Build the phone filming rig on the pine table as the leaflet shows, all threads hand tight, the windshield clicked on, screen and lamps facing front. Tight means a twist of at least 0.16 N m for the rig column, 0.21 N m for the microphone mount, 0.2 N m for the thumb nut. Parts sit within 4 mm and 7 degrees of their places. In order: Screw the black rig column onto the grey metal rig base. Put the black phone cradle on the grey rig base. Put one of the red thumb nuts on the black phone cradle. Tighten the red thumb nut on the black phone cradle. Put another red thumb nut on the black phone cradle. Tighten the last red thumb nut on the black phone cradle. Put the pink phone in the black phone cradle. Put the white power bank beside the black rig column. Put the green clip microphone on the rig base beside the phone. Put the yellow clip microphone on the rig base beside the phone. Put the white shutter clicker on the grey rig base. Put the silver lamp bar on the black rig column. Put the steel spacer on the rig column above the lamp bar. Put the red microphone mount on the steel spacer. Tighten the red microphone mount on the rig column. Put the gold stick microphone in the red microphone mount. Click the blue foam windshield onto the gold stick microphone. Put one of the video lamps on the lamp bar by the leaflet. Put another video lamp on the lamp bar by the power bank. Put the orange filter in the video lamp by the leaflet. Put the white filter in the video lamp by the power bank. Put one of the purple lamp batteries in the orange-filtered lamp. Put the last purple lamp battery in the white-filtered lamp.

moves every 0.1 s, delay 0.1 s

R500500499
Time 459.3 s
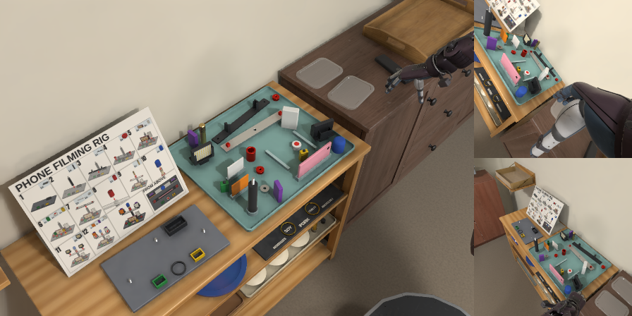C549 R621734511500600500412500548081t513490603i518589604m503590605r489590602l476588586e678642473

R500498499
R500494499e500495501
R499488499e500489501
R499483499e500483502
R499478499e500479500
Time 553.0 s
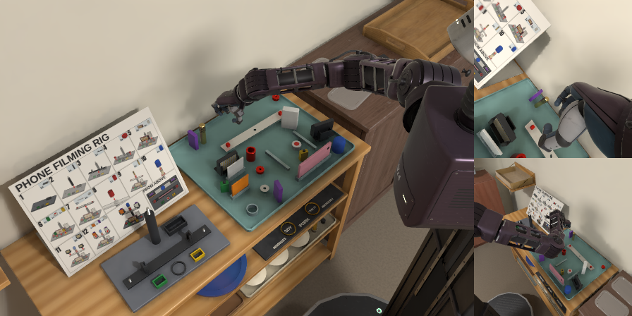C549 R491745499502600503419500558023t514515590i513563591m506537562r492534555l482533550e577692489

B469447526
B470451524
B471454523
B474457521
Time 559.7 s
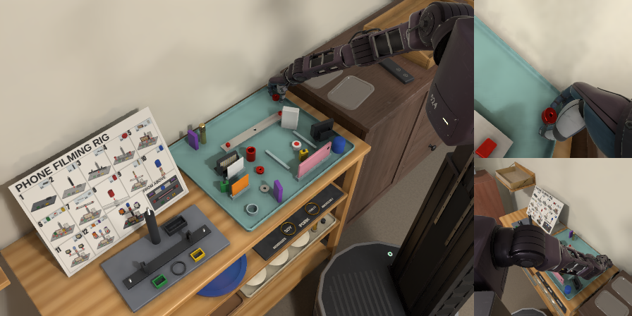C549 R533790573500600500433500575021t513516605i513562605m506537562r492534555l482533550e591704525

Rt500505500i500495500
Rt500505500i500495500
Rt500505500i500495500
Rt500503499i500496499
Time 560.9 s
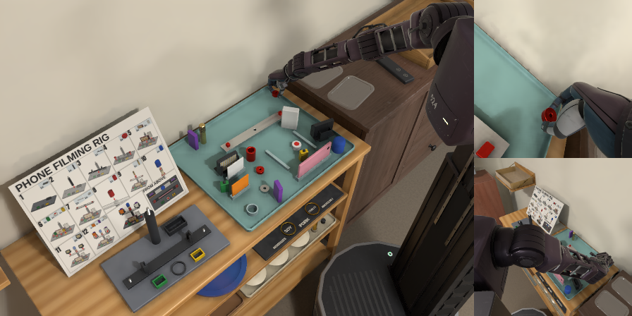C549 R532784572500600500432500573011t513523604i514556605m506537557r492534551l483534546e596702529

R455468480500489500500m500500498r500500498l500500498
R452472475500489500500
R453474470500489500500
R460474464500488500500m500500498r500501498l500501499e481493497
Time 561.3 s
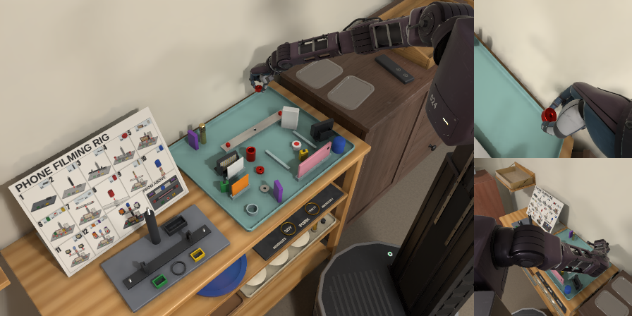C549 R514772564500600500422500563011t513523604i514556605m506537555r492534549l482533544e591698531

R467473458500488501500e488493500
R473473453499488501500
R478474448499489500500
R483475447500489500500
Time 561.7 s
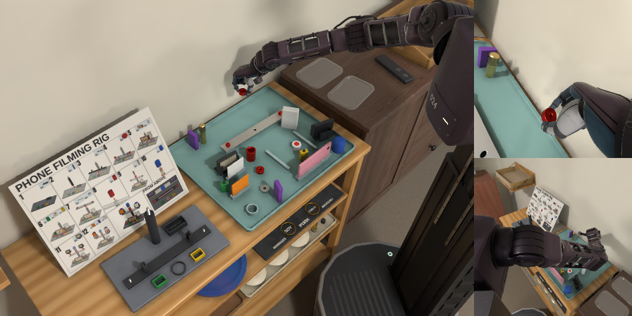C549 R501762548500600500413500550011t512523604i514556605m506537553r492535548l482534543e586696530

R486476448500489500500
R491480455500490500500t503518494m500501499r500501499l500501499
R494485465499492500500
R497490478
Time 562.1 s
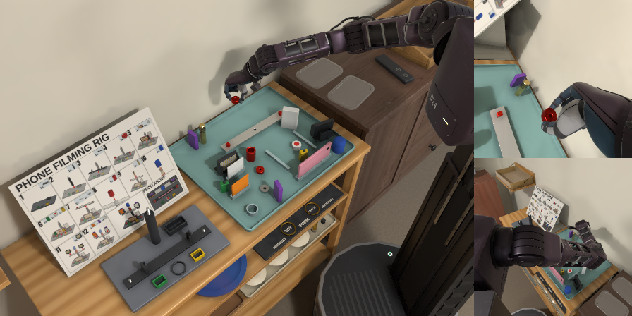C549 R496754529500600501407500537011t513523604i514556605m506537553r492535547l482535543e584696529

hold
R500498497
hold
R500499499500499500500
hold
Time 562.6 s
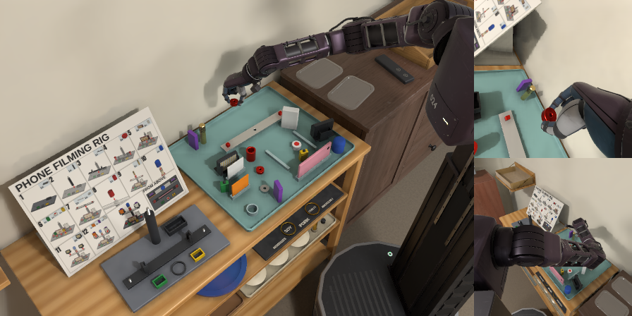C549 R496752525500600500406500535011t513523604i514556605m506538552r492536547l482535543e583696529

hold
hold
hold
R501500500t504518495
hold
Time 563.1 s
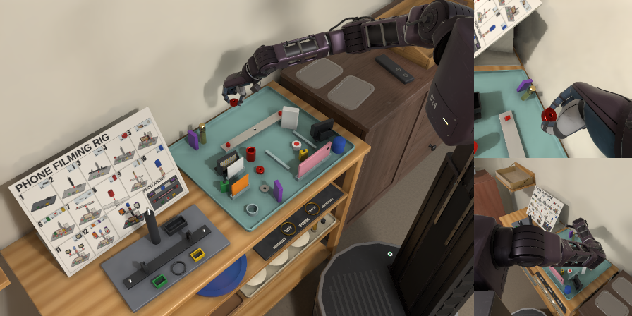C549 R495752525500600500406500534011t513523604i514556605m506538552r492536547l482535543e583696529

R501500500
hold
hold
hold
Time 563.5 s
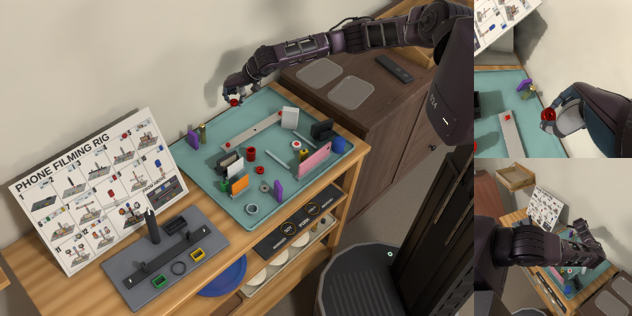C549 R496752525500600500406500534012t515523605i514556605m506538552r492536547l482535543e583696529

B502501500
Rt500518494 B506506500
B512512501
B519519502
B526524502
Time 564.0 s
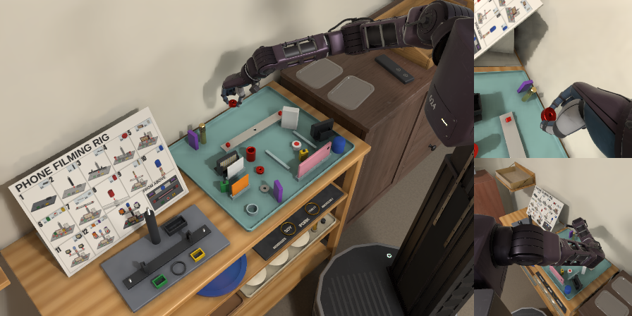C549 R494752523500600499406500534012t514523604i514556605m506538552r492536547l482535543e581696526

B533530502
B538535503
B542540503
B546543503
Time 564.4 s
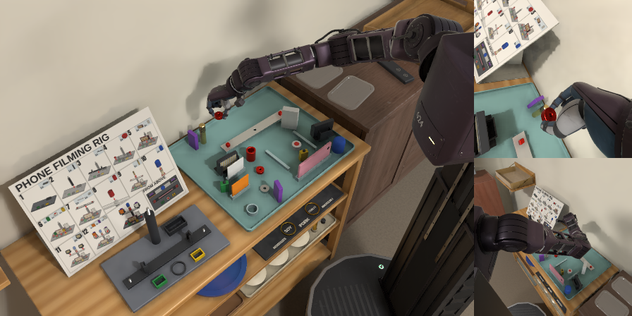C549 R482752508500600499406500533011t514523604i514556605m506538552r492536547l482535543e569696512

B549546504
B550548504
B552550504
B552549504
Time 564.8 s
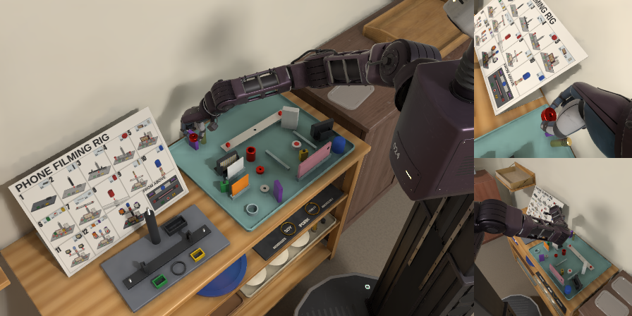C549 R464752484500600500405500532011t514523604i514556605m506538552r492536547l482535543e551696490

B552549504
B549547504
B547544504
B544541503
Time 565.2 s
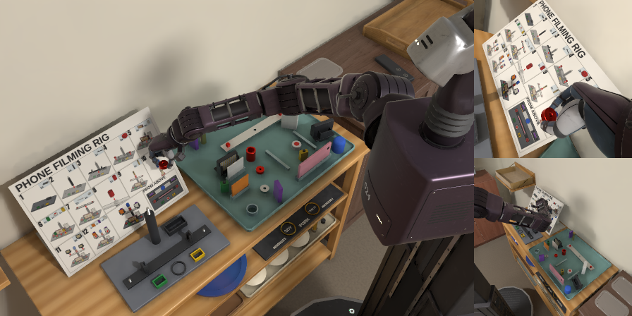C549 R444752459500600500405500531011t514523604i514556605m506538552r492536547l482535543e532696465

B540538503
B535533502
R502499499 B529527502
B523521502
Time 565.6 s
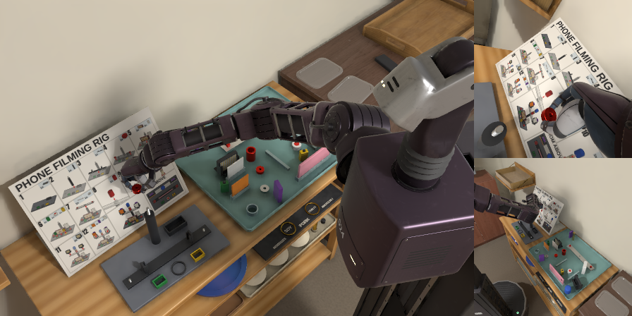C549 R429752439500600500405500530011t514523604i514556605m506538552r492536547l482535543e517696446

B516515501
B510509501
hold
hold
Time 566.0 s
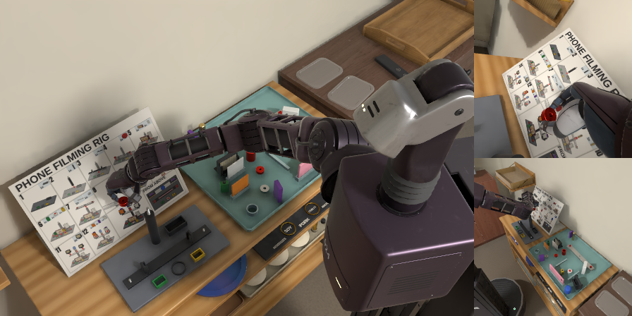C549 R423752430500600500405500530011t514523604i514556605m506538552r492536547l482535543e511696438

hold
hold
hold
R501509482500498500500
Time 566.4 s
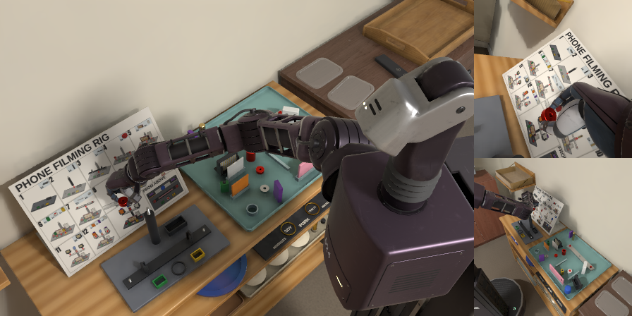C549 R423752430500600500405500530011t514523604i514556605m506538552r492536547l482535543e511696438

R503520467500495500500
R505528454501493499500
R505531450501493499500t503518494
R504532448501493500500
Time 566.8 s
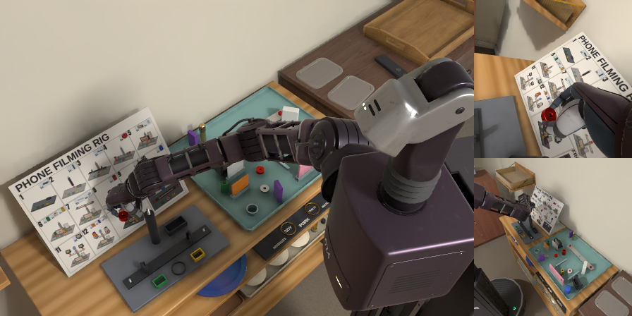C549 R424759420501600500403501525011t514523604i514556605m506538552r492536547l482535543e510701433

R505534447500492500500
R505534451500492500500
R504534457500493500500
R503531471501495500500
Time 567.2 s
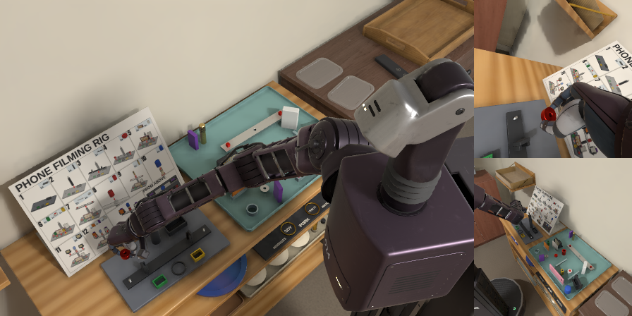C549 R426772400501600500401501514011t515523604i514556605m506538552r492536547l482535543e509709421

R502525485
R501515495
hold
R501500500
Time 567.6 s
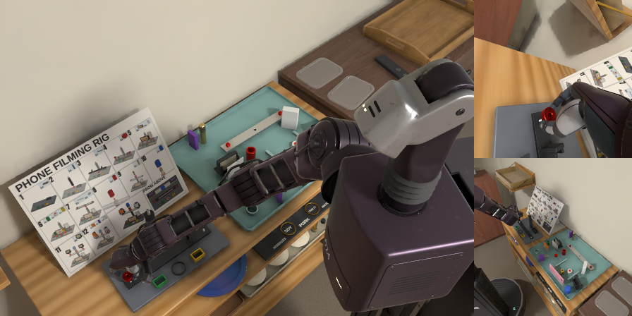C549 R426783392501600501400501510011t515523604i514556605m506538552r492536547l482535543e507713412

hold
hold
R501500500
R501500501t500518494
R501502501
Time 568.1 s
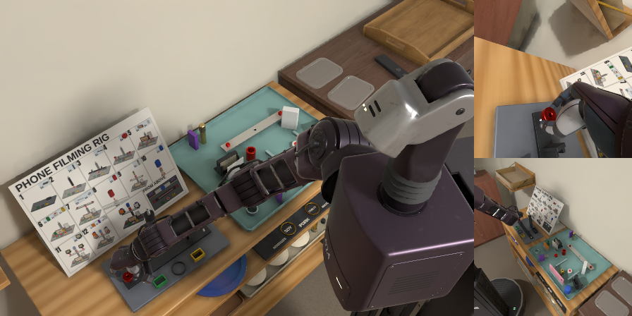C549 R426783392501600501401501510011t515523604i514556605m506538552r492536547l482535543e507713412

R501504501
R501505500
R501505499
R501505499
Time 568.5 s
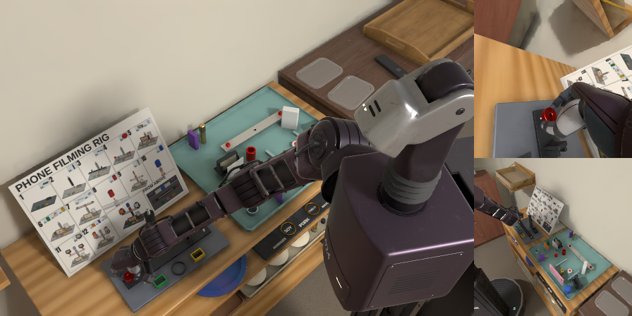C549 R427785393501600501401501510011t513523604i514556605m506538552r492536547l482535543e507713412

R500505499
R500504499
R501502500
hold
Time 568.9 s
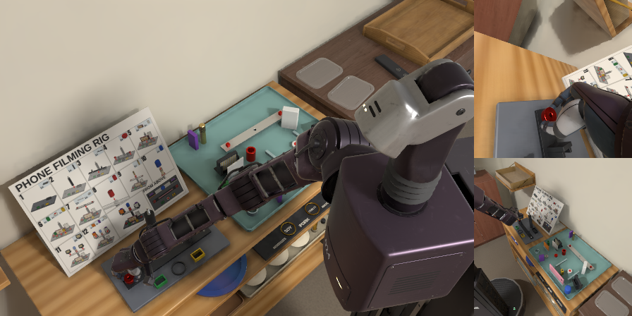C549 R426786392501600501401501510011t514523604i514556605m506538552r492536547l482535543e507713410

hold
Rt501506498i501494498m500500501r500500501l500500501
Rt500496500i500504500m500500502
Rt498495500i501504500r500499502l500499502
Rt494497500i506502500m500500502r500499502
Rt489501500i511498500m500500502
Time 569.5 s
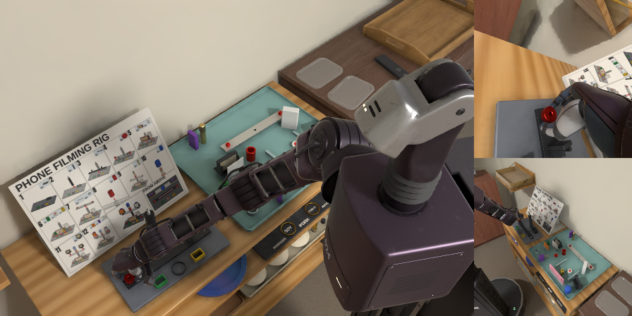C549 R427787393501600501401501510017t513519604i515560605m506538554r492535548l481535544e507713410

Rt487505500i512495500r500500502l501500501
Rt491507500i508494500m500500502
Rt499509500i501492499
Rt506512499i495489498l500500501
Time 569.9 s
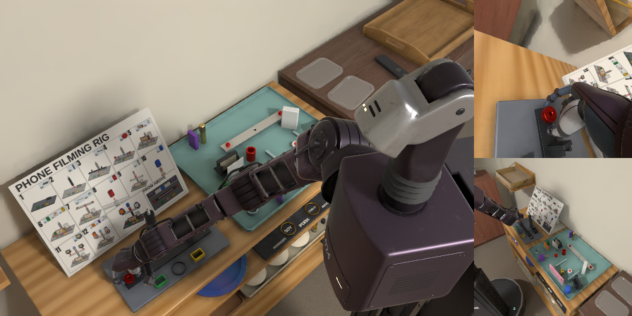C549 R427787393501600501401501510010t500524604i528555605m506538556r492535551l482535545e507713410

Rt509513498i492486496r500500501
Rt510508499i493489497
Rt511508499
Rt511508498i493489496m500500501
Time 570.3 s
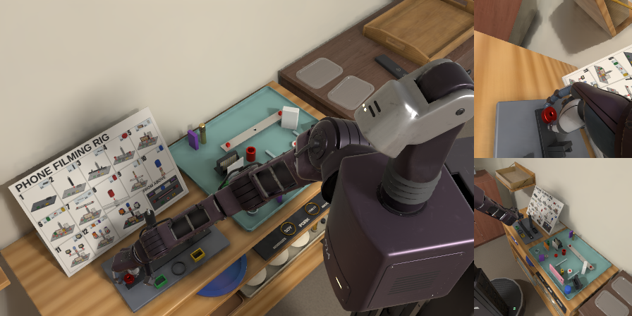C549 R427787393501600501401501510005t503528604i525553605m506538557r492535551l482535546e507713410

Rt511509497
Rt511510496i493488495
Rt511512496i494488495
Rt510513496i494487495l500500501
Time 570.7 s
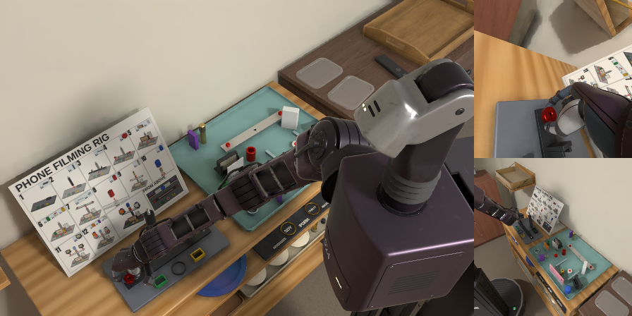C549 R426787393501600501401501510010t508524604i520555606m506538558r492535552l482535546e507713410

Rt509514496
Ri498486496
Rt503499500i497500500
Rt502496500i498503500
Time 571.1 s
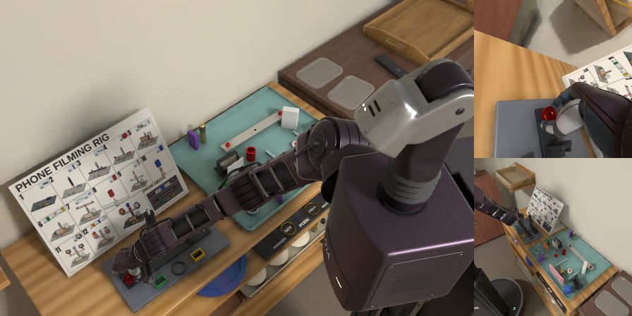C549 R427787393501600501401501510011t515523605i514557605m506538558r492535552l482535547e507713410

Rt501495500i499504500
Rt496497499i503503499
Rt490500499i510500499
Rt485504500i514496500
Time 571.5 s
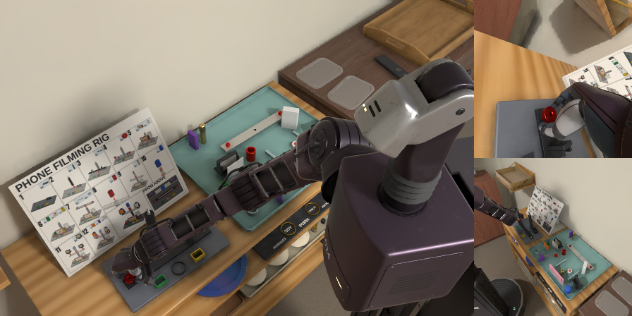C549 R427787393501600501401501510018t514519604i514561605m506538558r492535552l482535547e507713410

Rt486506500i513494500
Rt494508500i506492500
Rt503511499i498489498
Rt509514498i493486497
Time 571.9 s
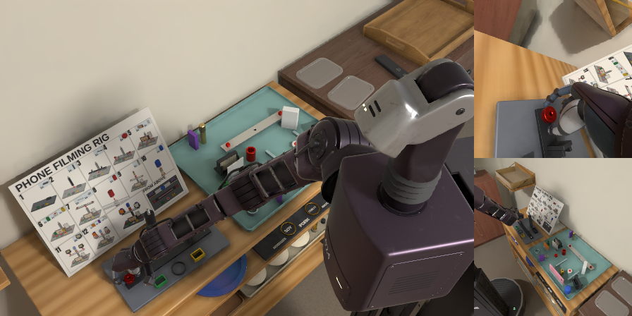C549 R427787393501600501401501510008t500525604i528554605m506538558r492535552l482535547e507713410

Rt511509499i493489497
Ri493489497
Rt511508498i493490496
Rt511509497i493489495
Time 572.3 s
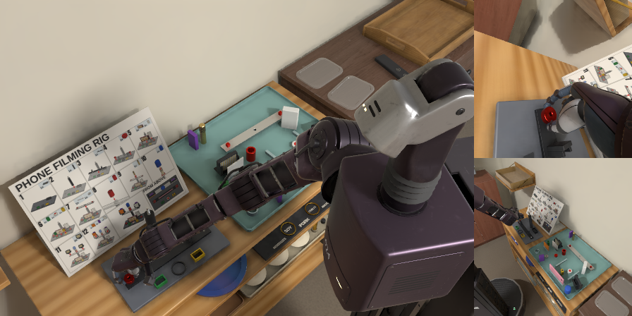C549 R427787393501600501401501510006t504527605i526553606m506538558r492535552l482535547e507713410

Rt511510497i492489495
Rt511511496
Rt511512496i494487496
Rt509514496i495486496
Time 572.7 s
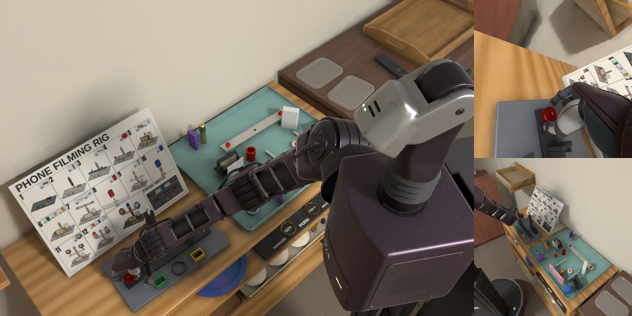C549 R426787393501600501401501510011t510524605i519556605m506538558r492535552l482535547e507713410

Rt508514496
Rt503500500i497499500
Rt501497500i499502500
Rt501496500i500504500
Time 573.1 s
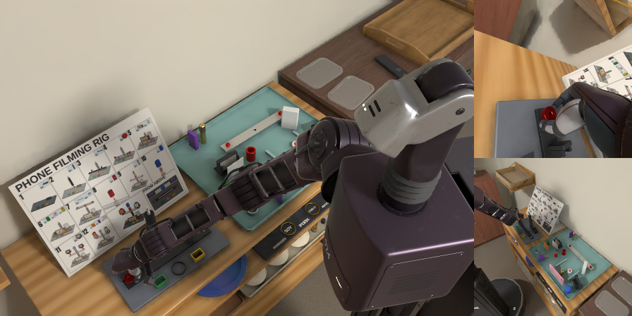C549 R427787393501600501401501510013t516522605i512557606m506538558r492535552l482535547e507713410

Rt498497499i501503499
Rt492498499i507501499
Rt486502500i513498500
Rt485505500i515495500
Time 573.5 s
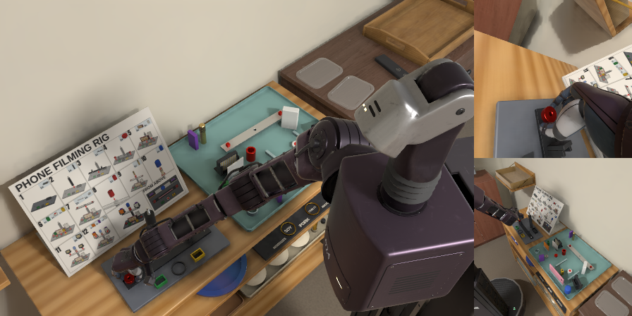C549 R427787393501600501401501510017t512519604i516560605m506538558r492535552l482535547e507713410

Rt490507500i509493500
Rt499510500i500490499
Rt507513499i494487497
Rt510514498i493486496
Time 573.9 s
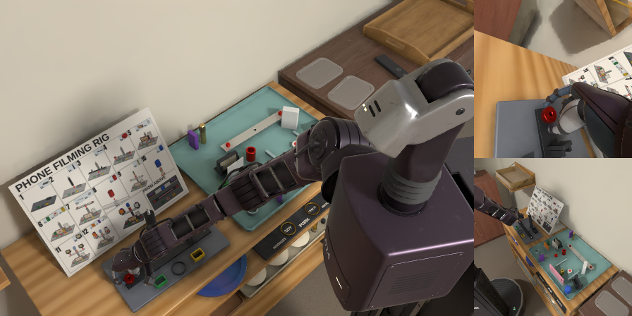C549 R427787393501600501401501510006t501527605i527553605m506538558r492535552l482535547e507713410

Rt511508499i494489497
Rt511508498i493490496
Rt511508498i492490496
Rt511509497i492489495
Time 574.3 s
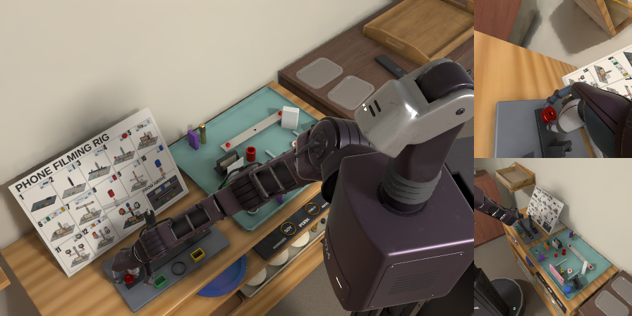C549 R427787393501600501401501510006t504527605i525553605m506538558r492535552l482535547e507713410

Rt511510496i493488495
Rt511512496i494488496
Rt510513496i495487496
Ri496486496
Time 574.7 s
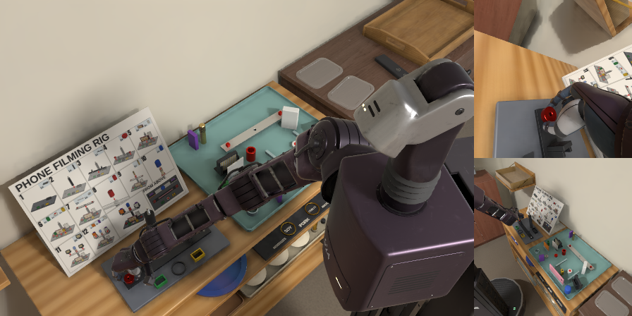C549 R426787393501600501401501510011t510524605i518556605m506538558r492535552l482535547e507713410

Rt506514496
Rt502499500i498501500
Rt501496500i499504500
Rt500495499
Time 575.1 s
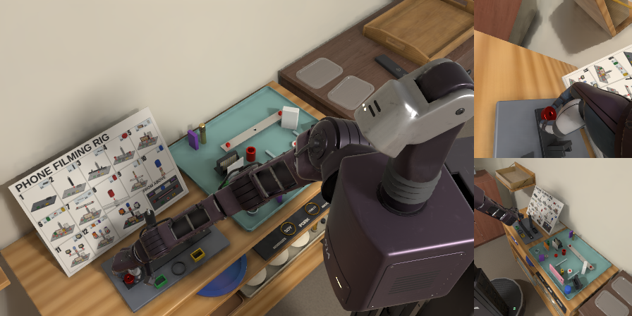C549 R427787393501600501401501510013t516522605i512558606m506538558r492535552l482535547e507713410

Rt495497499i505502499
R500500499t488500500i511499500
Rt485505500i515496500
Rt488507500i512494500
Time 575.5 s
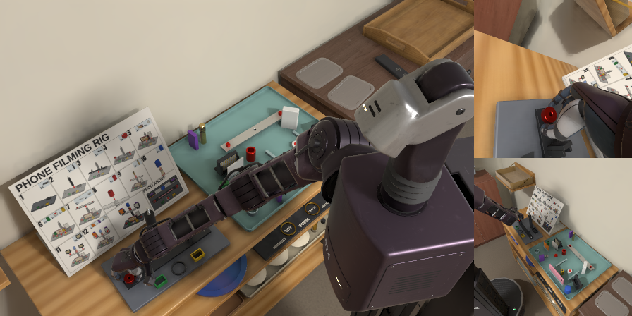C549 R427787393501600501401501510017t508519605i520560605m506538558r492535552l482535547e507713410

Rt496509500i504492499
Rt504512499i496488498
Rt509514498i492486496
Rt511509499i493489497
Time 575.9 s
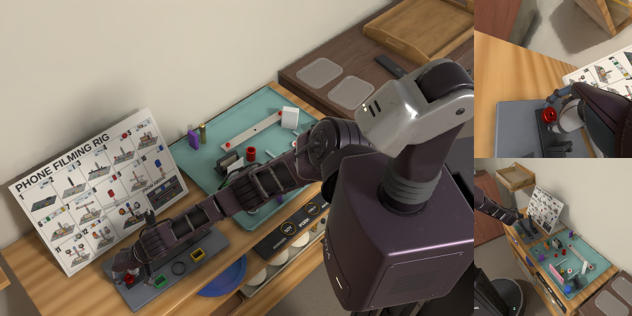C549 R426787393501600501401501510004t501528604i527552605m506538558r492535552l482535547e507713410

hold
Rt511508498i494490496
Rt511510497i493489496
Rt511510496i493489495
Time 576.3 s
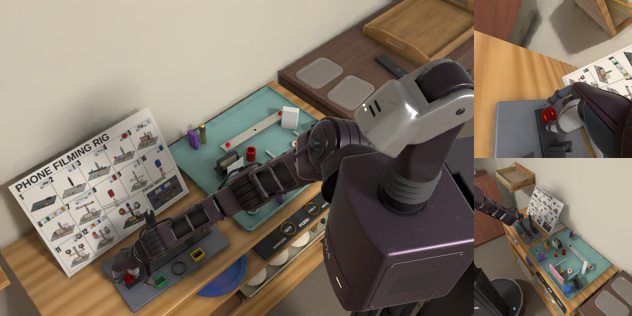C549 R426787393501600501401501510007t505526605i524553606m506538558r492535552l482535547e507713410

Rt511512496i493488495
Rt511513495
Ri496487496
Rt507515495
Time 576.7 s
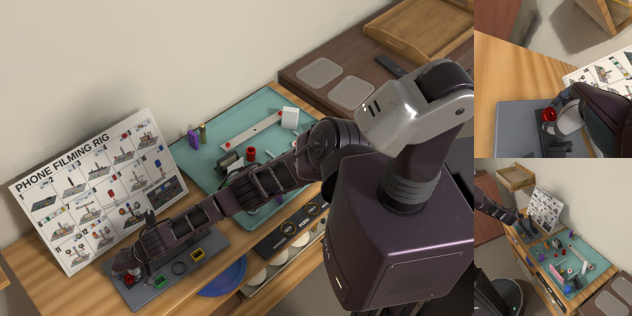C549 R426787393501600501401501510011t512523605i516556605m506538558r492535552l482535547e507713410

Rt503500500i497500500
Rt502497500i499503500
Rt501496500i499504500
Rt498497500i502503500
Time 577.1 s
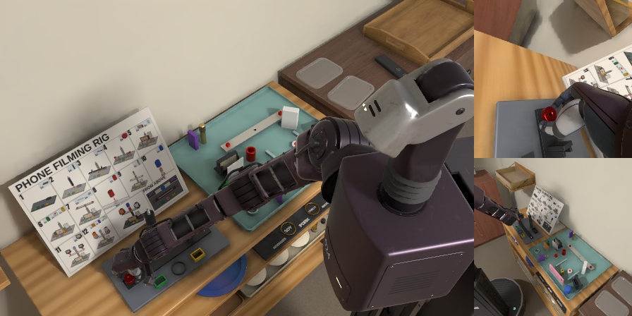C549 R427787393501600501401501510015t516521605i512558605m506538558r492535552l482535547e507713410

Rt490499500i508501500
Rt485503500i513497500
Rt485506500i514494500
Rt493508499i508493499
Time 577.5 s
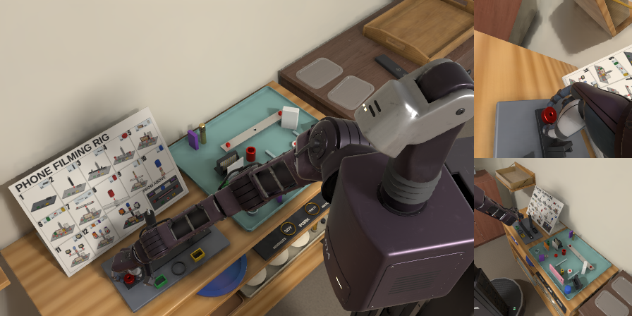C549 R426787393501600501401501510016t505520605i523559605m506538558r492535552l482535547e507713410

Rt502511499i500490498
Rt508513499i493487497
Rt509513498i492487496
Rt511508499i494489497
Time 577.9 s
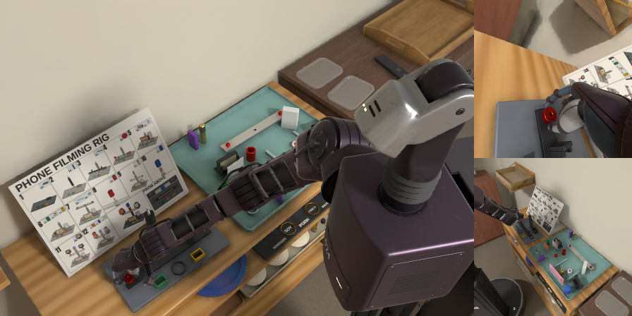C549 R426787393501600501401501510004t501528604i526552605m506538558r492535552l482535547e507713410

Ri494490496
Rt512508498i493489496
Rt512509497
Rt512511496i493489495
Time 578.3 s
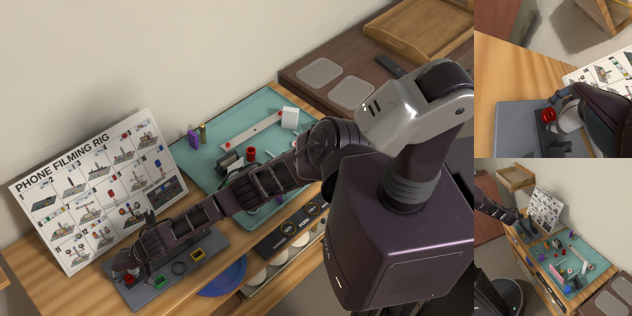C549 R426787393501600501401501510008t504526605i523554605m506538558r492535552l482535547e507713410

Rt512512496i494488495
Rt511513496i494487496
Rt510514496
hold
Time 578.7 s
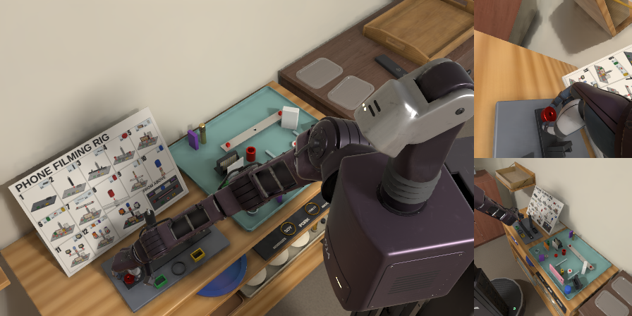C549 R426787393501600501401501510012t513523605i514556605m506538558r492535552l482535547e507713410

Rt503498500i499501500
Rt502496500i499504500
Rt499496499i500504499
Rt493498499i505502499
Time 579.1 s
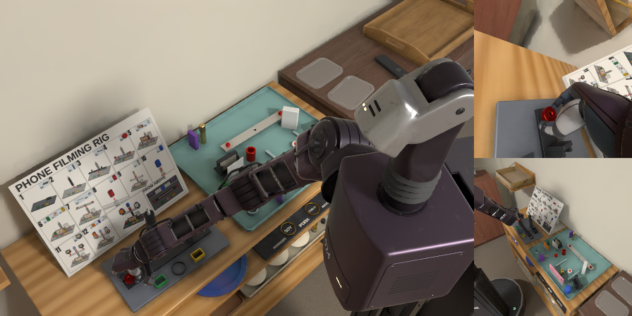C549 R427787393501600501401501510015t517520605i512559605m506538558r492535552l482535547e507713410

Rt487501500i512499500
Rt485505500i515495500
Rt489507500i510493500
Rt497509500i502491499
